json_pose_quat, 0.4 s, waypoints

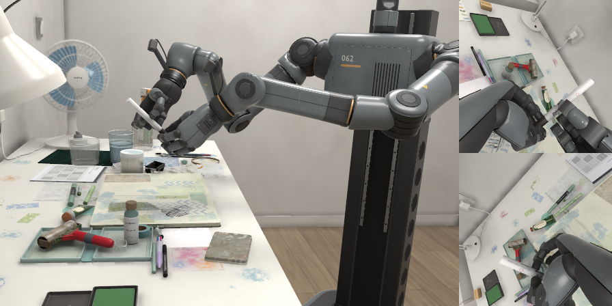R 685 -291 232, 70 62 -36, 15 -62 -77, 2, tips 17 32 107, 25 56 108, 6 45 63, -14 42 56. L 648 -270 199, -10 -93 -37, -80 -14 58, 9, tips 17 -31 123, 24 -57 124, 6 -56 124, -13 -53 122. Camera 1431 489 415, -78 -58 -23, -60 80 5
{"right": {"position": [0.685, -0.291, 0.232], "rotation": [0.423, -0.817, 0.101, -0.378], "gripper": 0.002, "thumb": [0.017, 0.032, 0.107], "index": [0.025, 0.056, 0.108], "middle": [0.006, 0.045, 0.063], "ring": [-0.014, 0.042, 0.056]}, "left": {"position": [0.648, -0.270, 0.199], "rotation": [0.521, 0.725, -0.396, 0.215], "gripper": 0.009, "thumb": [0.017, -0.031, 0.123], "index": [0.024, -0.057, 0.124], "middle": [0.006, -0.056, 0.124], "ring": [-0.013, -0.053, 0.122]}}

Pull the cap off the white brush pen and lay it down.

{"right": {"gripper": 0.000, "thumb": [0.018, 0.037, 0.105], "index": [0.025, 0.051, 0.106], "ring": [-0.013, 0.041, 0.057]}, "left": {"gripper": 0.000, "thumb": [0.020, -0.054, 0.115], "index": [0.023, -0.044, 0.119], "middle": [0.006, -0.049, 0.121], "ring": [-0.013, -0.048, 0.119]}}
